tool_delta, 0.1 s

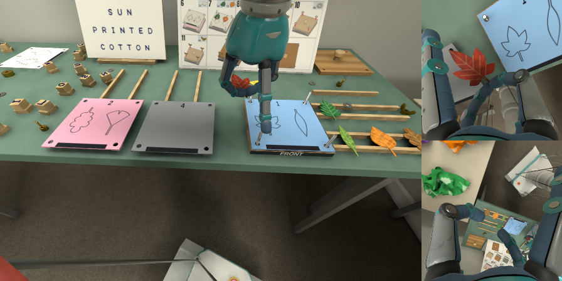R 467 -171 -25, 0 100 0, -91 0 43, 30, tips 0 -22 111, 96 0 108, 0 21 111, -96 0 108. L 62 182 259, -1 100 4, 97 0 24, 0, tips 0 5 111, 88 0 115, 0 -6 111, -85 0 117. Base. Head 25 50. Camera 1074, 0 77 64, 100 0 0

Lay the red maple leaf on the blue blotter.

R500500500500500500501t500500500i500500500m500500500r500500500 L472540512499500525500t500497497i500500500m500505496r496500497 B500500500 E499500
